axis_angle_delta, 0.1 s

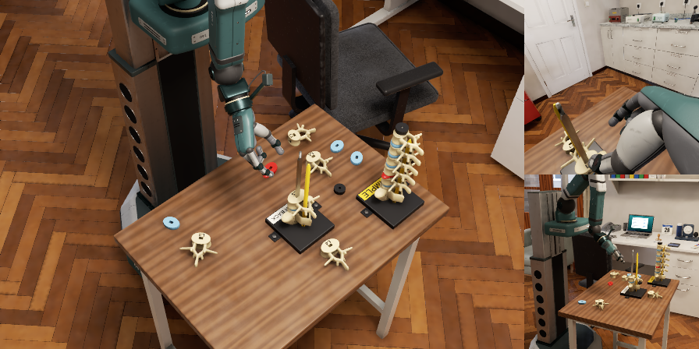R 480 -89 976, 59 38 -71, 46 -88 -10, 32, tips 15 14 124, 15 79 125, 6 44 74. Base. Camera 1212 -778 2183, -47 42 -78, 66 75 0

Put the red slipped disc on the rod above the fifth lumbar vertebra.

position: -2.6 1.6 -4.5; rotation: -0.49 0.49 0.73 5.6; gripper: 3.4; thumb: 0.0 -0.2 0.0; index: 0.0 0.2 0.0; middle: 0.0 0.0 0.1
base: 0.0 0.0 0.0
